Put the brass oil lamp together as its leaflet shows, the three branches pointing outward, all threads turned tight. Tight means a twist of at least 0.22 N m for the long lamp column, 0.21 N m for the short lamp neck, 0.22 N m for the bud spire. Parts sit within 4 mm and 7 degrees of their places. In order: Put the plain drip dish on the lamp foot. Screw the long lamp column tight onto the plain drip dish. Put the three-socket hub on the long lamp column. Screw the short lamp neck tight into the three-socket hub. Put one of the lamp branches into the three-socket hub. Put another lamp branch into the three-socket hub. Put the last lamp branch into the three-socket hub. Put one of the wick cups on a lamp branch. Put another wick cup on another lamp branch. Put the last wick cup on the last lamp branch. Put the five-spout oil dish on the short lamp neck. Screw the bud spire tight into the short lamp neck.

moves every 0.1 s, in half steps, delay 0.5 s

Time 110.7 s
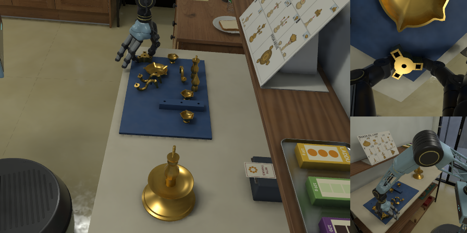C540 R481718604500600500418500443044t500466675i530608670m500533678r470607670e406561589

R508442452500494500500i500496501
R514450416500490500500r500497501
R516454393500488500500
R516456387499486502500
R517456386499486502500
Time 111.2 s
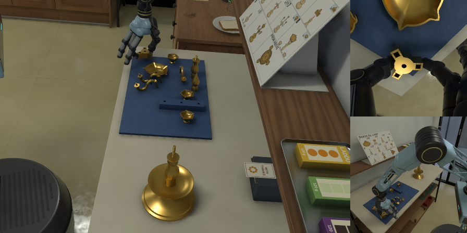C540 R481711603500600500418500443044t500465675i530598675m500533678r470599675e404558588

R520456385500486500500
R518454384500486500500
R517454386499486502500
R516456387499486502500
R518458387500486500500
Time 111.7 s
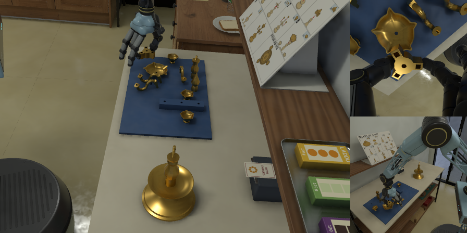C540 R485698579500600500424500435044t500466675i530594676m500533678r470595676e406545574

R518456384500486500500
R518456384499486502500
R517456386499486502500
R517456389500486500500
R517456386498486499500
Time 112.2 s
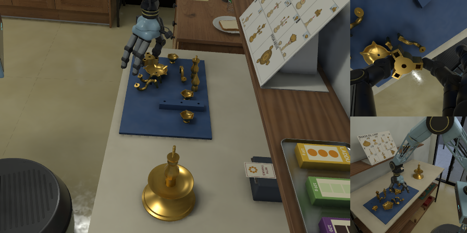C540 R490685546500600501435501424044t500466675i530594676m500533678r470595676e410532552

R518456387498486499500
R518458387499486502500
R518460384499486502500
R517464381500486500500
R516468383500486500500
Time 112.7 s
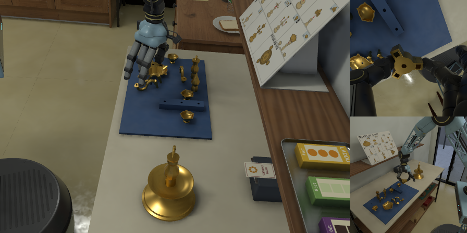C540 R494675518500600501444501417044t500466675i530594676m500533678r470595676e412527538

R517472381500486500500
R520476381500486500500
R519478380500486500500
R519482380498486499500
R519486380498486499500
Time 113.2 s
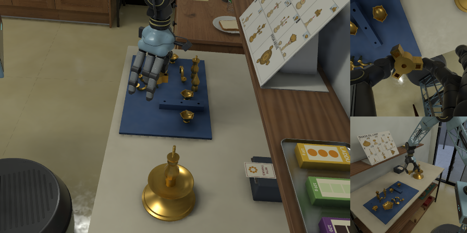C540 R498665487500600500456500410044t500466675i530594676m500533678r470595676e414523522

R519490380500484500500
R517494379500484500500
R517496381500486500500
R516498393498488499500
R515500409500490497500
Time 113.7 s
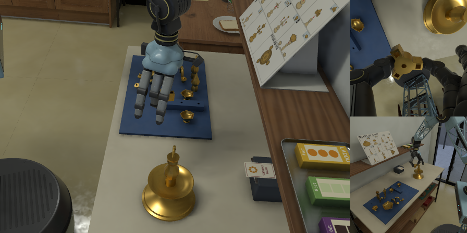C540 R504659451500600500470500405044t500466675i530594676m500533678r470595676e421527504

R508498434500492497500
R505498456500494500500
R504498481
hold
hold
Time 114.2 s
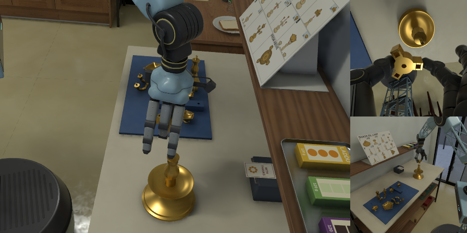C540 R508658424499600500482500402044t500466675i530594676m500533678r470595676e428533490

R497498500498500499500
hold
R500498500
R503498500
R510504500
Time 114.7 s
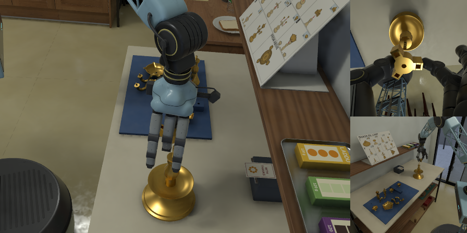C540 R509658416499600500485500401044t500466675i530594676m500533678r470595676e431536483

R518510499
R518518499
R513522499
R504518501500500497500
R500514500
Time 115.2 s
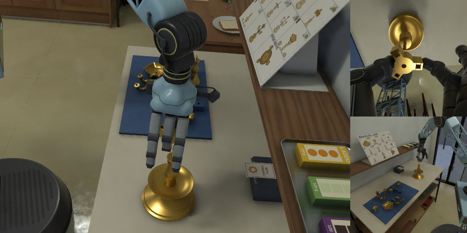C540 R509658416500600500485500401044t500466675i530594676m500533678r470595676e431536483

R499510502
R500508500
R500504500
hold
hold
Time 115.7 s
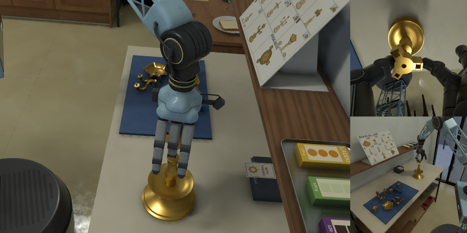C540 R512663416500600500485500401044t500466675i530594676m500533678r470595676e434540482

hold
R500508500
R500518500
R499526502
R499526502
R498524499
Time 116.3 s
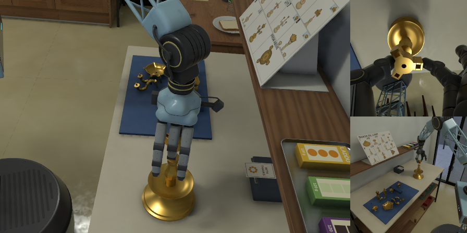C540 R512665416501600500485500401044t500466675i530594676m500533678r470595676e434540482

R498522499
R500518500
R499512502
R500504500
hold
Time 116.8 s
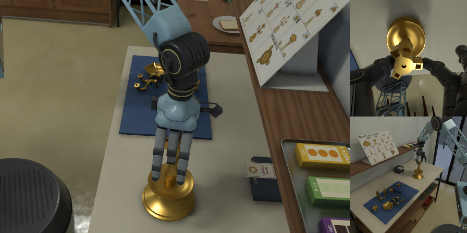C540 R512670416501600500486500401044t500466675i530594676m500533678r470595676e436542482

hold
R500500500t500517495m500474492
Rt500499500m500499500
Rm500500501
Rm500501500
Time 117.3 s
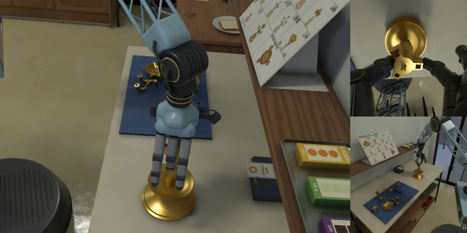C540 R512674416501600500485500401044t500465675i530594676m500533678r470595676e438544481

Rt500500499
R500498500t500499500i500502499m500500499r500502499
R500484500t500495500i500506498m500504500r500505497
R500468500t500492501i500517491m500507500r500516492
R499454502i500520489r500517490
R499450504502498501500t500496500i500519488m500504500r500516490
R502454524502488501500t500499500i500514490m500501500r500515489
R508462550500472500500i500509492
R513478587499454502500i500506495r500508494
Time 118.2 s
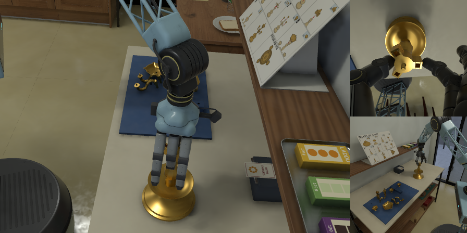C540 R512672415501600499485500401053t500461675i530598674m500537678r470598674e437544481

R517492612499440502500r500504497
R518502625500434500500
R517502626502432501500
R516504623502432501500r500501499
R519508623500432500500r500502498
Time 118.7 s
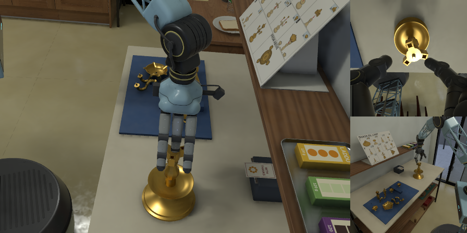C540 R513661423501600500500500400063t500456676i530622659m500542678r470622660e432538484

R517512622500434500500
R518514625502434501500
R519520623502434501500
R517524622500434500500
R516526621500434500500r500503497
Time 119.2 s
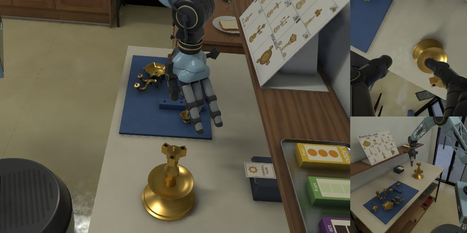C540 R518661456501600500558499419063t500456676i530624657m500542678r470623659e427532494

R517526622502436501500
R519528620502436501500
R517528619500434500500
R516528621500434500500
R517526622503436500500
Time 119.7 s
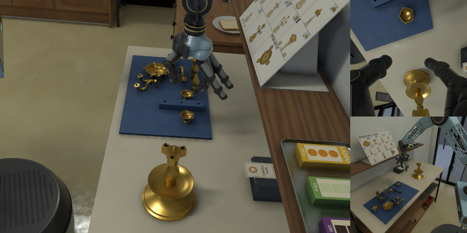C540 R523666489500600499595499468063t500456676i530624657m500542678r470623659e428532502

R519530620503436500500
R517528619501436498500
R516528621500434500500
R516528621500434500500
R519528620503436500500
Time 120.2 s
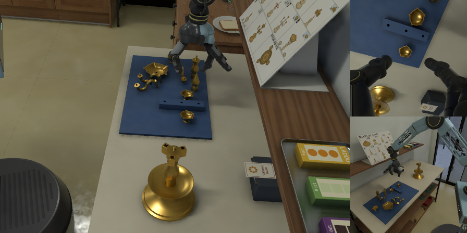C540 R528674521500600499596500529063t500456676i530624657m500542678r470622659e433538510

R518528615503438500500
R514524602501446498500
R512520585501454498500
R508514560501466498500
R506508539501480498500
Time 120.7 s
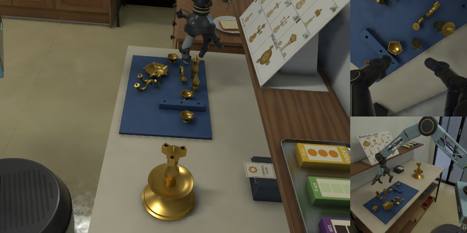C540 R533681553499600499562501579063t500456676i530624657m500542678r470622659e441548519

R504504518500490500500
R501500506
hold
hold
R501514498501502498500t500504500m500497500r500502498
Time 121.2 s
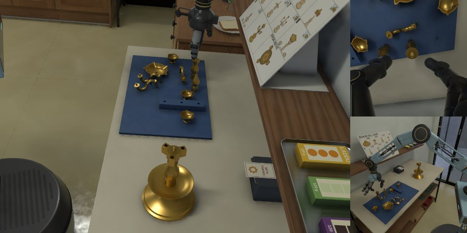C540 R536687576500600500523500597063t500456676i530624657m500542678r470622659e448560528

R504530495t500505500m500495500
R502548494t500505500
R502558497t500505500m500495500
R500562500t500504499m500494499
R500562500t500514497i500497503m500480495r500500499
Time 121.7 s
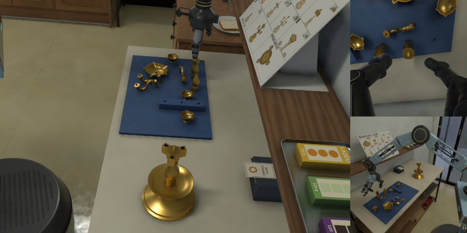C540 R537687577500600500521500598063t500456676i530624657m500542678r470622659e448562529

R500550500t500501500i500500499m500499500r500503497
R498536499i500501499r500505496
R499524502t500495501r500503497
R497522500r500505496
R500514500
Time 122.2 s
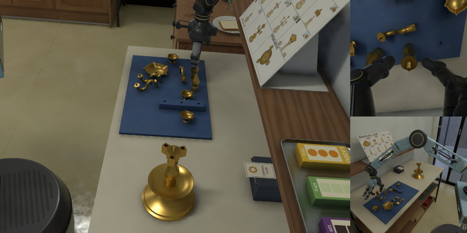C540 R537701577500600500521500598048t500462676i530624657m500534678r470621660e452568530

hold
hold
hold
Rt500501500m500499500
Rt500504500m500495500
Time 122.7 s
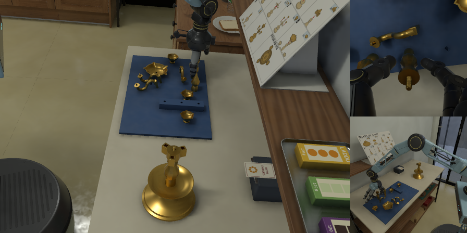C540 R537710577500600500521500598047t500463676i530625656m500534678r470623658e454574531

hold
Rt500504500
Rt500504500m500496500
Rt500504500m500496500
Rt500504500m500496500
Rt500504500m500496500
Rt500504500m500496500
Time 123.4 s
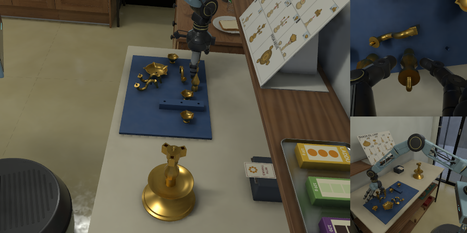C540 R537710577500600500521500598042t500466676i530625657m500531678r470625657e454574531

Rt500504500m500501500
Rt500504500m500501500
Rt500499500m500499500
Rt500510497i500497503m500480494r500497503
Rt500522491i500493506m500464484r500494505
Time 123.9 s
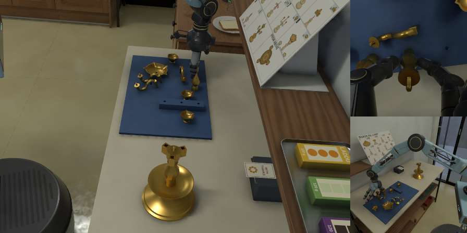C540 R537710577500600500521500598032t500471675i530625657m500526678r470625657e454574531

Rt500531486i500493506m500454475r500493506
Ri500492506r500492506
Rt500530486i500492506m500455475r500492506
Ri500492506r500492506
Ri500492505r500492505
R500496500i500492505r500492505
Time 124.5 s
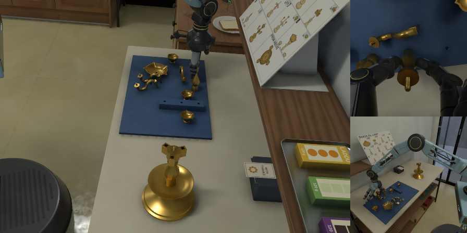C540 R537710577500600500521500598026t500474675i530623659m500523678r470622659e454574531

R500486500i500492505r500492505
R500472500i500492505r500492505
R498462499i500492504r500493504
R498456499
R500444500
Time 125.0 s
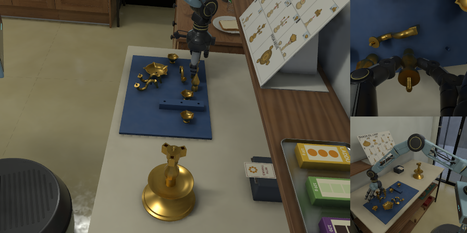C540 R537710577500600500521500598024t500476675i530611668m500523677r470611668e454574531

R499428494i500496501r500498501
R494422471499492502500
R491424444499484502500
R489438413502476501500
R485452395502470501500e481448414
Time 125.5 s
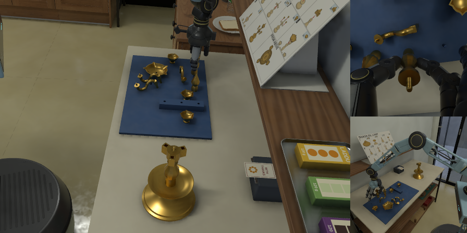C540 R537702576500600500521500598024t500476675i530598675m500523677r470599675e452568530

R483458384499468502500
R482458385499468502500
R483456388499468502500
R484458387500470503500
R485458385500468503500
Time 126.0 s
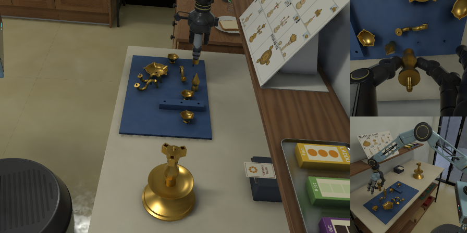C540 R536685566500600500510500599024t500476675i530595676m500523677r470598675e447556521

R485458385499468502500
R483456388500468500500
R483458388500470500500
R482460385499470502500
R482460385499468502500
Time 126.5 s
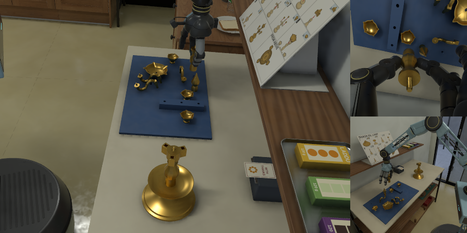C540 R530673533500600500478500598024t500476675i530594676m500523678r470598675e438542496

R484460387500468503500
R485462385499468502500
R483468384499468502500
R482472385500468500500
R482474383500468500500
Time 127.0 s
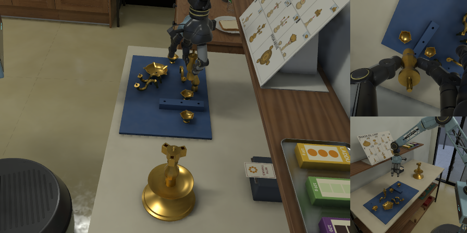C540 R526663505500600500453501588024t500476675i530594676m500523677r470598675e429536481

R483478381500468500500
R483482384499466502500
R482486383499466502500
R482490383502468501500
R483492384500468500500
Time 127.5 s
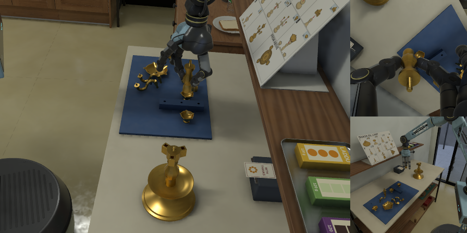C540 R521654471500600499426500567024t500476675i530594676m500523677r470598675e418532462

R484496397500472500500
R487498416500476500500e484518451
R491498439499482502500e485520452
R494498458499488502500e486520458
R497498480e491512476
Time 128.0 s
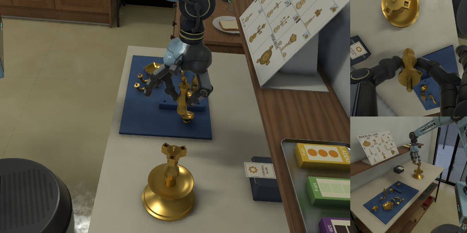C540 R517650443500600500410500544024t500476675i530594676m500523677r470598675e412533450

hold
hold
hold
R497506488
R495512479500500497500e492512477
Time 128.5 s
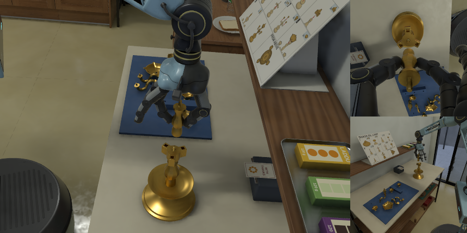C540 R514650422499600499403499525024t500476675i530594676m500523677r470598675e408538436

R494522481e490520466
R495524489e497518473
R498522499
R502514501500500500500
R498508499
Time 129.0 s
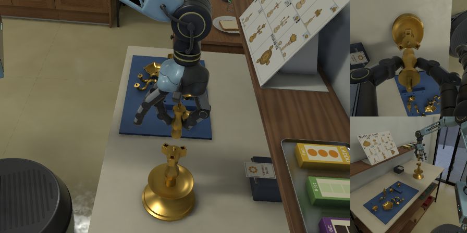C540 R513651420499600499403499525024t500476675i530594676m500523678r470598675e407540433

R498506499
R500504500
hold
hold
hold
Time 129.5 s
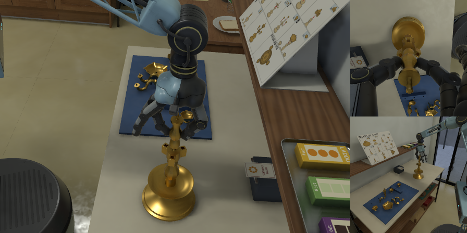C540 R512657418500600499403500524024t500476675i530594676m500523678r470598675e407543430

R499506502
R499512502500504500500
R500510500500528500500
R500502500500554500500
R499502502500576500500
R499502502500588500500
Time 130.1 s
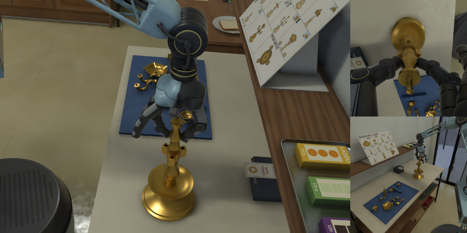C540 R512658418500600499403500525024t500476675i530594676m500523678r470598675e407543429

R499500502500594500500
R497502500500596500500
R497502500499596502500
R499502502499596502500
R499502502500596500500
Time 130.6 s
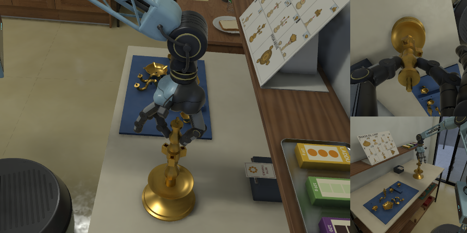C540 R513659418500600500418500557024t500476675i530594676m500523677r470598675e409542433

R497502500500596500500
R497502500499596502500e512494528
R497502500499598502500
R497502500500598500500
R497502500500596500500
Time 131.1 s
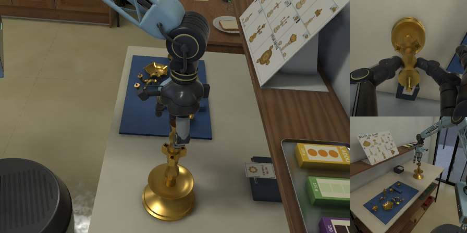C540 R513659418499600500491500600024t500476675i530594676m500523677r470598675e413538442

R499502502500596500500
R499502502499596502500
R499502502499596502500
R499502502500596500500
R497502500500594500500
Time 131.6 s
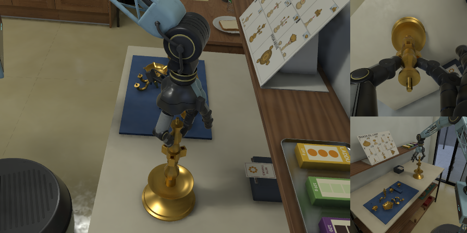C540 R512659417500600501573499568024t500476675i530594676m500523677r470598675e416536450

R497502500502592501500
R498502499500592503500
R497502500499592502500
R497502500499592502500
R497502500500592500500
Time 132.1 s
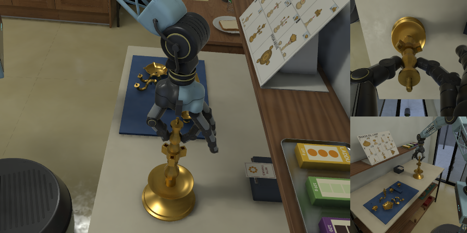C540 R512659418502600501597499477024t500476675i530594676m500523677r470598675e421534462

R498502499500592500500e515502526
R497502500500592500500
R498502499500592500500
R498502499502592501500
R498502499502592501500
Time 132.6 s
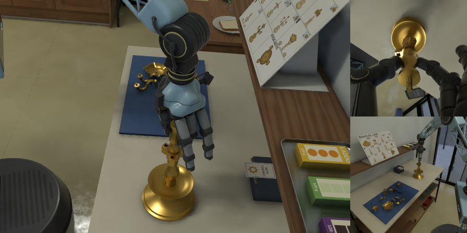C540 R512659418502600500553499415024t500476675i530594676m500523677r470598675e424534469

R498502499499592502500
R497502500499592502500
R498502499500592500500
R498502499500592500500
R498500499500592500500
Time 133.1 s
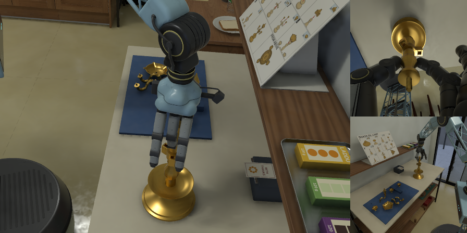C540 R512659418502600500471500404024t500476675i530594676m500523677r470598675e428535477

R498500499500592500500
R498500499500592500500
R498500499500592500500
R498500499500586500500
R497500498499576502500e514516518
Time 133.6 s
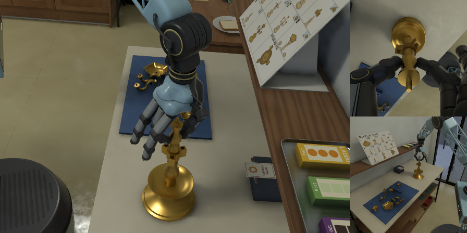C540 R513660418501600499405500468024t500476675i530594676m500523677r470598675e435540488

R498500499499552502500
R497500500500522500500
hold
hold
R497502500t500521492m500466484r500499500
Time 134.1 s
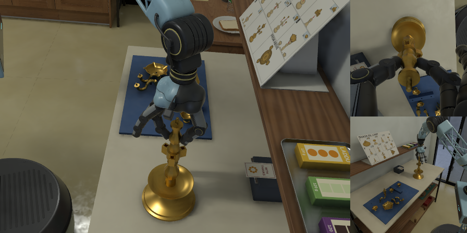C540 R513660418500600500413500548024t500476675i530594676m500523677r470598675e440544496

Rt500506498m500489497
R497502500500500500500t500499500m500500501r500501500
R498502499500494500500m500501500r500501500
R498502499500470500500t500500499
R498502499500444500500m500501499
R497502500500422500500t500497500i500502499m500503500r500501499
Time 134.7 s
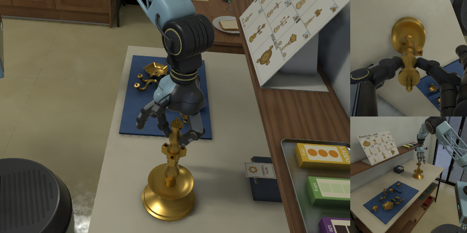C540 R513660418500600500422500562025t500475675i530594676m500523678r470597676e440545496

R499500502500410500500t500494501i500512494m500506500r500511494
R500500503500406500500t500493501i500520489r500518488
R499498502500406500500r500520487
R499500502500408500500t500498500i500517488m500501500r500515488
R500498500501408498500i500511492r500510492
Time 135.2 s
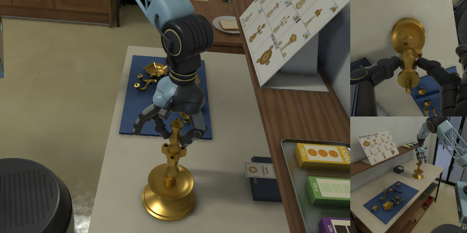C540 R512660417500600499408500539030t500472675i530595676m500525678r470598675e439544494

R500500500501406498500t500501500i500509493r500506495
R498500499500406500500i500505496
R497500500500408500500i500503498
R499500502500408500500
R500498500500406500500
